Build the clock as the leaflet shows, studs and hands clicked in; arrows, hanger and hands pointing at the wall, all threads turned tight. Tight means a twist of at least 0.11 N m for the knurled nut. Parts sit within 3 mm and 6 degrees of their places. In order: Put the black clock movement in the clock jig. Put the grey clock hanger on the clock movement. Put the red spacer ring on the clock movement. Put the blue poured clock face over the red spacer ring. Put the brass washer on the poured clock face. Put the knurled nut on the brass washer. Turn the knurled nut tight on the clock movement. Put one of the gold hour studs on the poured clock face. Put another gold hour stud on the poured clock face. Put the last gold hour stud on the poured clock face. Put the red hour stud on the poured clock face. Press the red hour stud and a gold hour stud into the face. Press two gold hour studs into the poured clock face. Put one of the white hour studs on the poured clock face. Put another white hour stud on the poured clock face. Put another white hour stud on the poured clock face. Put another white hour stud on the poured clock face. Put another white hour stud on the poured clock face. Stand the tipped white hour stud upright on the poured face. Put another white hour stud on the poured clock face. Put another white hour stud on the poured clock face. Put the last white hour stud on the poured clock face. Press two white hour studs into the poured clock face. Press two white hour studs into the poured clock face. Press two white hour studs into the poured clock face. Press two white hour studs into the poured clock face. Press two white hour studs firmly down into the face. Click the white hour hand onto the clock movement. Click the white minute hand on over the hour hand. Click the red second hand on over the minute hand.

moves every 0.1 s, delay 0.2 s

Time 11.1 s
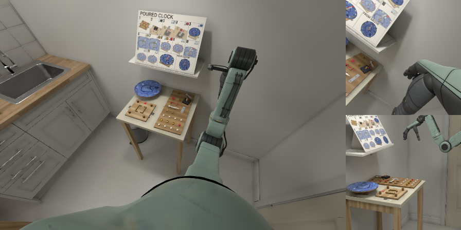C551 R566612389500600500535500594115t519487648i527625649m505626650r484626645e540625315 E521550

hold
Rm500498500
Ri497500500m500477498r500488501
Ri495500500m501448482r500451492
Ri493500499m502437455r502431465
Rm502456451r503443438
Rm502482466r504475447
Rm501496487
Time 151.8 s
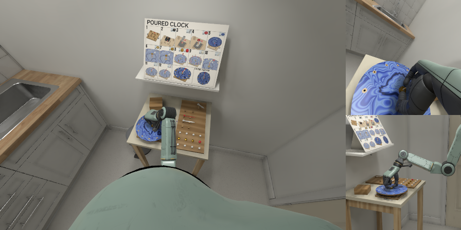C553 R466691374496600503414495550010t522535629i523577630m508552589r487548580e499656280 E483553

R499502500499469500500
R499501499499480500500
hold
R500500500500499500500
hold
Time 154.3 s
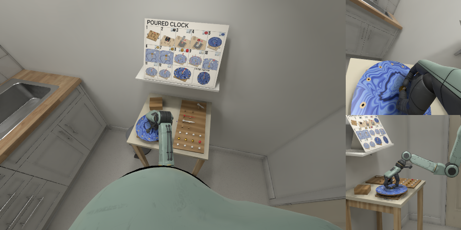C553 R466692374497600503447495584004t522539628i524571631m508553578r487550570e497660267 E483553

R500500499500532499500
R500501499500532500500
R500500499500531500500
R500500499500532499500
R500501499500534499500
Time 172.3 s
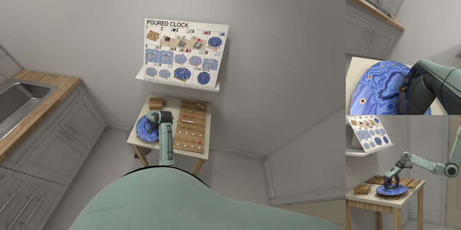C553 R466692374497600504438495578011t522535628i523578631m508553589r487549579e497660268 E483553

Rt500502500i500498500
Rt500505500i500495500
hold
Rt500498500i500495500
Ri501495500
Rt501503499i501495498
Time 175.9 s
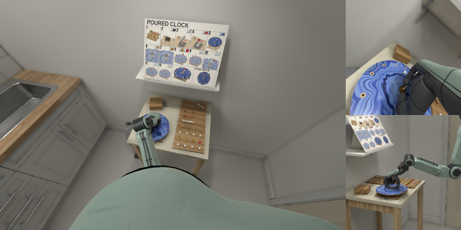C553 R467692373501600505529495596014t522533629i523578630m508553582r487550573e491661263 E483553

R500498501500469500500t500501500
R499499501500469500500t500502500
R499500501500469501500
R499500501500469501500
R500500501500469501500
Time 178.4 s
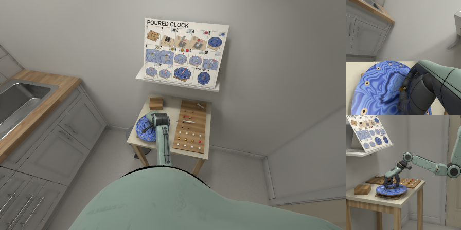C553 R466692374498600504463496593004t518538629i524571630m508552580r487549572e496661264 E483553

R502501500500529500500
R503501500500529499500
R505501499500526499500t511523487m500501499r500501498
R505501499500521500500
R506501499500513500500
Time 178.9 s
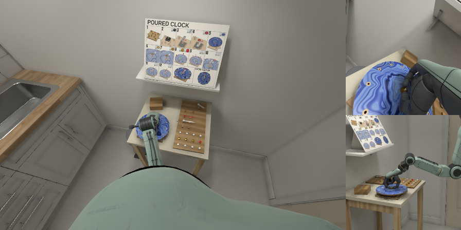C553 R466692374500600505509495599004t515539628i525571630m508553577r487550569e493661262 E483553

hold
Rt515523487
hold
Rt512518491i503485491
Rt504506498i501495498
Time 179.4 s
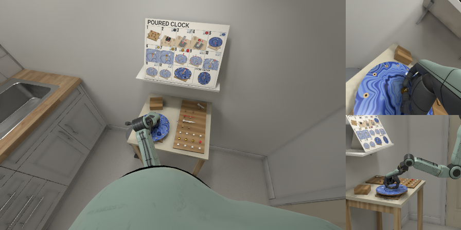C553 R466692374501600505528495596004t513539628i525570630m508554576r487551567e492661263 E483553

R504502499t497500500i498501500
Rt496499500
Rt498498500i499502500
Rt499498500i499502500
R500501499t499496500i499504500
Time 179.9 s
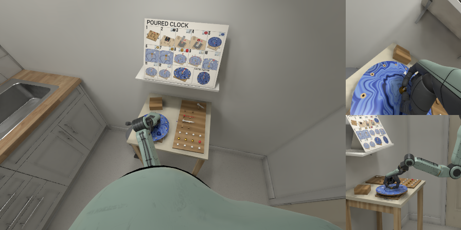C553 R467692374501600505529494596005t513538628i526571630m508554576r487551567e491661263 E483553

Rt502494501i498506500m500499504r500499504
Rt506497501m500500507r500497507
Rt507500501m500500507r500497508
R500499500t508501500m500500507r500499507
R500492500t507501500m500499506r500500505
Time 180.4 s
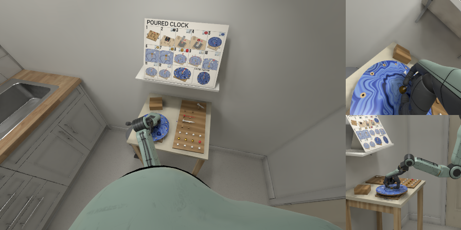C553 R467692373501600505529495596013t515533628i524577630m508553580r487550571e491661263 E483553

R502485499500498500500t503501500m500499505r500500503
R513488495499493500500r500500502
R526496489499487500500t499500500
R536500485499482500500t499500500
R541499483499479500500
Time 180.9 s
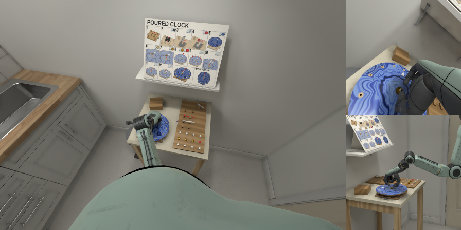C553 R471688372501600504522496598011t523535629i524578630m508552589r487548579e494661260 E483553

R543500483499478500500
R542501483498478500500
R542503483498478500500
R543505483499478500500
R544510482498478499500
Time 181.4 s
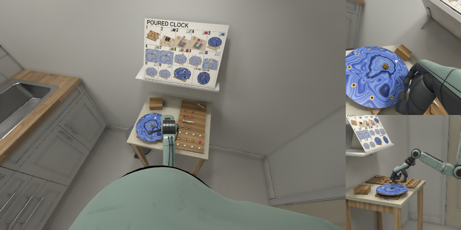C553 R491688364500600502486498599011t523535629i524578630m508552589r487548579e499663253 E483553

R536510485498481499500
R524507490499487499500
R513504495499493499500
R505502498
hold
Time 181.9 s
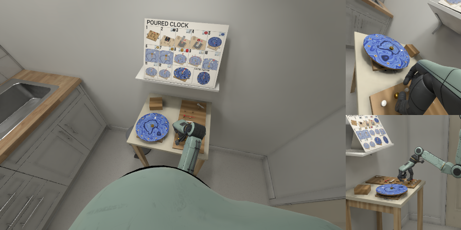C553 R512692355500600501451499587011t523535629i524578630m508552589r487548579e504662255 E483553

hold
R499502500
R497509499t500501499i500499499
R496516498t500504499i500496499m500500498r500500498
R497517498t500501500i500499500m499500500r500500501
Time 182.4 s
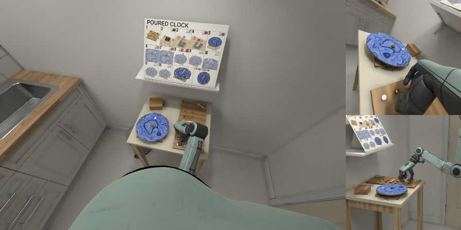C553 R513693355500600500450500587011t523535629i524578630m508552589r487548579e504662255 E483553

R498514499t500503499i500497499m500500499r500500499
R499508500t500498501i500501501m500500501r500500501
R500502500m500500501
Ri500502501
Ri499502501
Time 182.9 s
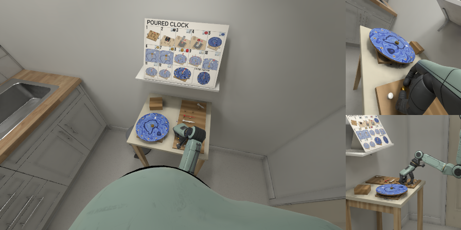C553 R512700354500600500450500587008t523537628i524575630m508552589r487548579e503663252 E483553

Rt500502500i500499501
Rt499505500i500496501
Rt500505500
Ri501495500
Rt500497500i501495500
Ri501495500
Rt500501498i500499499
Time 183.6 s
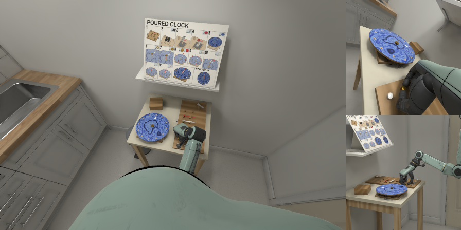C553 R512700355500600500450500587003t522539629i524572631m508552589r487548580e503663252 E483553

Rt501505498i500499499m500500497r500500497
R500500500m500500496r500500496
R500495500t501505499i500498500
R498490501i500497499m500500496r500500497
R489485505t500504499m500500496r500500497
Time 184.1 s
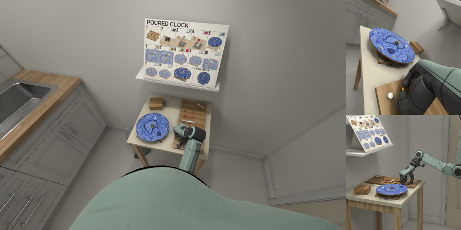C553 R512700354500600500450500587003t522539628i525569630m508552587r487548577e503663252 E483553

R477481508m500500496r500500497
R465475513m500500496r500501497
R455471516
R448474519m500501497r500501498
R444481520
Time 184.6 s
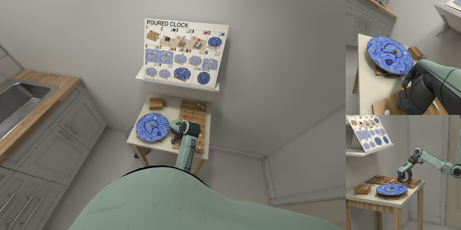C553 R502691358500600500450500587002t522539629i524570631m508552581r487549572e502662255 E483553

R442490520r500501498
R442498521
R441504522
R442509521
R447513519
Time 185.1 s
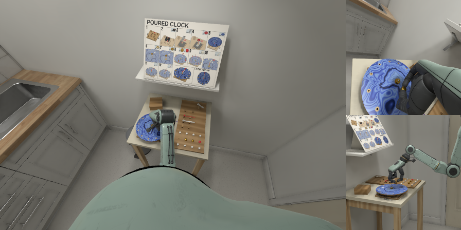C553 R471682368501600499450501587003t522539629i524570631m508553578r487550569e497660267 E483553

R453514516
R466511512
R480507508
R492504503
hold
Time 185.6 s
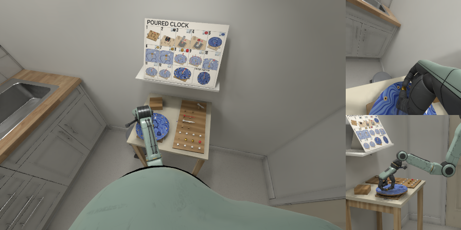C553 R444688377501600499450501587003t522539629i524570631m508553578r487550569e489657276 E483553

R501501500
hold
hold
hold
R501503500
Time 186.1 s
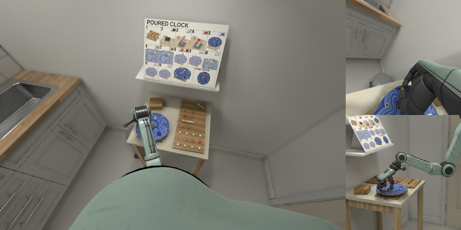C553 R442689378500600500450500587003t522539629i524570631m508553578r487550569e488657276 E483553

R501507499
R501508499
R500507500
R500504500
hold
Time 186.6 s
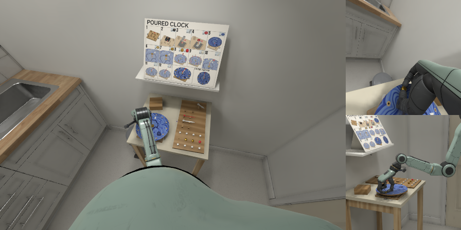C553 R442692378500600500450500587003t522539629i524570631m508553578r487550569e488657276 E483553

hold
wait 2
Rt500501499i500498499
Rt500499500i500499500
Ri500501500
hold
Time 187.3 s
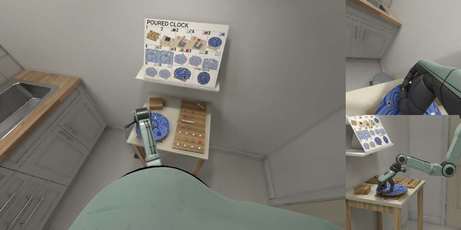C553 R442692378500600500450500587003t522539628i524570630m508553578r487550569e488657275 E483553

Rt500499500i500502500
hold
Rt500496500i499504500
Ri499504500
Rt500499500i499504500
Rt500501500
R500498500
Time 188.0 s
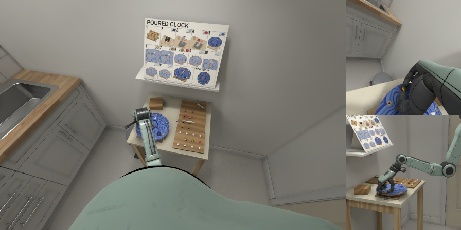C553 R442692378500600500450500587010t522535628i524574630m508553578r487550569e488657275 E483553

R500493500
R506489498500499500500m500499503r500499503
R518487495500498500500t500501500m500499507r500499506
R532486490500497500500m500499508r500499507
R545482486500495500500m500500507r500499506
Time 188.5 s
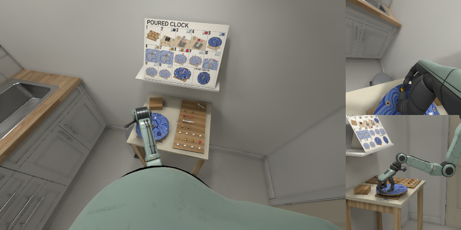C553 R443690377500600500449500586009t522536628i524576630m508553578r487550570e489657275 E483553

R552481484500494500500m500500505r500499504
R556485482499494500500r500500503
R557490482499493500500
R558495482499493499500r500500501
R559499482499493499500
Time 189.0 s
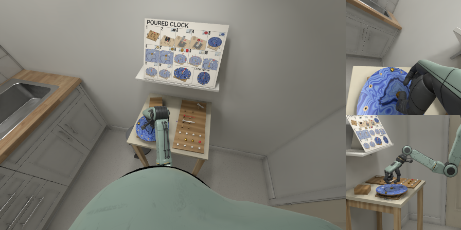C553 R467681370500600501442499581008t522537628i524576630m508552589r487548579e497659270 E483553

R559504482499494500500
R558511482499494500500
R556517482499494499500
R552521484499494499500
R547523486499494499500
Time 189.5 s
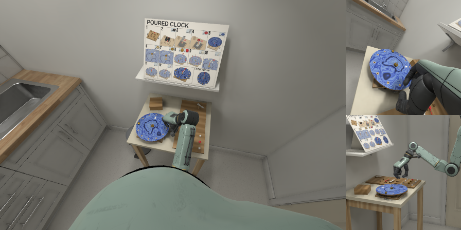C553 R499682361499600501432499573008t522537628i524576630m508552589r487548580e505660266 E483553

R538519489499496499500
R525513492499498499500
R513507496500499499500
R505503498500499499500
hold
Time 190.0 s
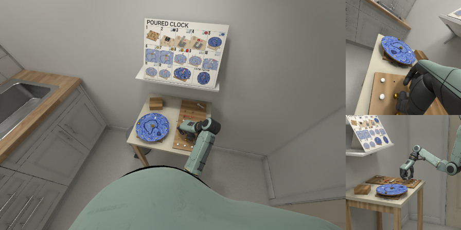C553 R522692354499600500426499567008t522537628i524576630m508552589r487548580e511660264 E483553

hold
hold
R498508499t500499500i500501500
R497517497
R497518497
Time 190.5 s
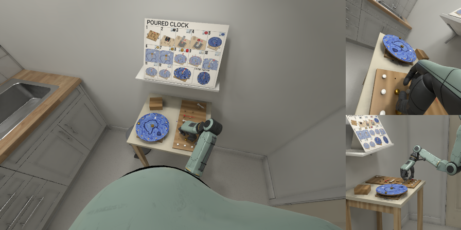C553 R524693354500600500425500567008t522537628i524576630m508552589r487548580e511660264 E483553

R499514499
R500508500
hold
Ri500500501
hold
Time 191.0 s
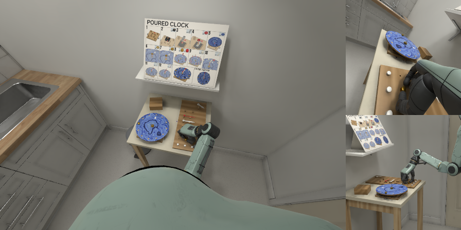C553 R523700353500600500425500567009t522536628i524577630m508552589r487548580e510661262 E483553

hold
Rt501501500i500499500
Rt500505500i500495500
hold
Ri500496500
Rt500497500i500496500
Ri500496501
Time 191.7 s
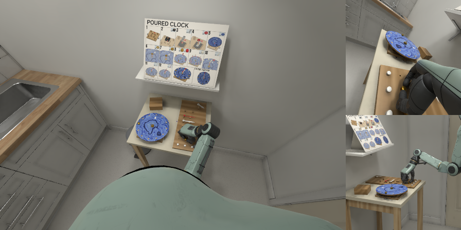C553 R523700353500600500426500567004t522539629i524572630m508552589r487548580e510661262 E483553

Rt500498500i500501500
Rt500502499i500500499m500500499r500500499
R500500499t501505499i501498499m500500496r500500496
R500495500
R498490500m500500496r500500496
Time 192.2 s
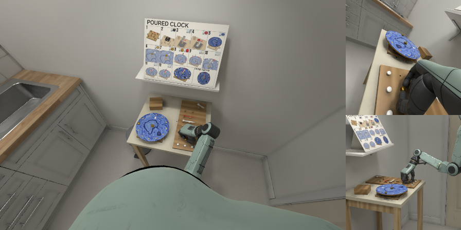C553 R523700353500600500425500567004t522538628i524570630m508552588r487548579e510661262 E483553

R487487500t500503499i500497499m500500496r500500497
R474486499m500500496r500500497
R459484499t500504499i500496499m500500496r500501497
R448483499m500500497r500501497
R442487498
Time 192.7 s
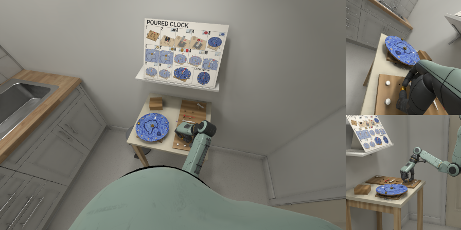C553 R515694352500600500426500567003t522539628i525569630m508552581r487549573e508661261 E483553

R440492498m500501498r500501498
R439497498
R440500498
R444500498
R450500498
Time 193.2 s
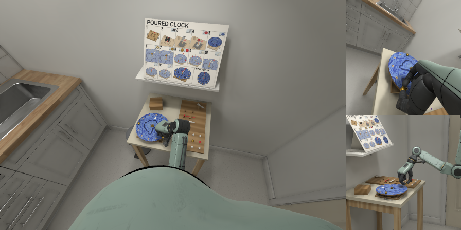C553 R479689351501600500426501567003t522539629i524569631m508553578r487550570e500663254 E483553

R464500499
R478500500
R490500501
hold
hold
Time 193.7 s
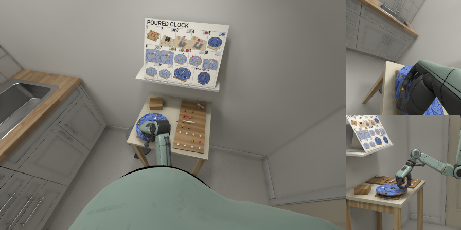C553 R462689350501600500426501567003t522539629i524569631m508553578r487550570e498663254 E483553

hold
R500504500
R500507500
R501508500
R501507500
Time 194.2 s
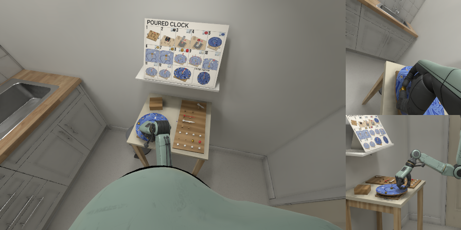C553 R462690350500600500426500567003t522539629i524569631m508553578r487550570e498663254 E483553

R500504500
hold
hold
Rt500502499i500498499
Rt500500501i500499500
Rt500499500i500501500
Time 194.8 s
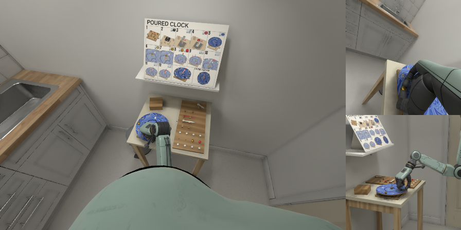C553 R462692350500600500425500567003t522539629i524569630m508553578r487550570e498663253 E483553

hold
Rt500499500i500501500
Rt500498500i500502500
Rt500496500i499505500
hold
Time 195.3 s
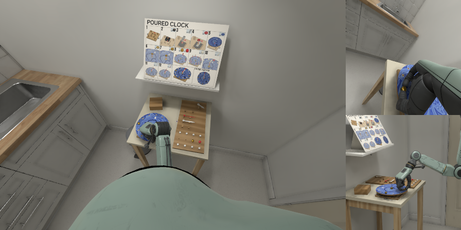C553 R462692350500600500425500567005t522537629i524570630m508553578r487550570e498663253 E483553

Rt500499500i499504500
Rt500501500
R500498500
R500493500
R507489500t501501500m500499504r500499503
R519488501500501500500m500500507r500499506
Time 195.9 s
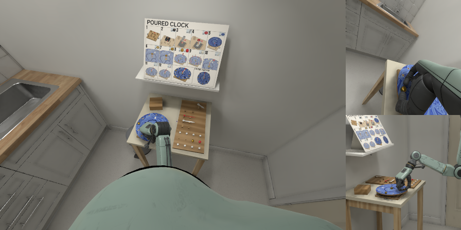C553 R462692350500600500425500567010t522535629i524576630m508553578r487550570e498663253 E483553

R534489501500502500500t500501500m500499508r500499507
R548492501500502500500m500500507r500499506
R557495500499502500500r500499504
R560498500499502500500
R561500501500503499500m500500501r500500501
